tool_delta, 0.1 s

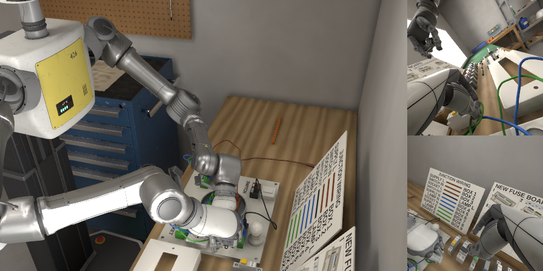R 26 726 660, 6 93 36, 99 0 -14, 14, tips 15 29 134, 16 72 136, 7 47 80, -11 43 71. L 7 900 768, -4 94 -33, 13 34 93, 0, tips 18 -43 126, 19 -59 126, 7 -48 70, -11 -46 62. Base. Camera 966, -2 56 83, 100 3 0

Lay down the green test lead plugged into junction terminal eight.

R500500500500500500499t500500500i500500500m500500500r500500500 L500500499500500500545t493539508i497467509m500500506r500502508 B500500500
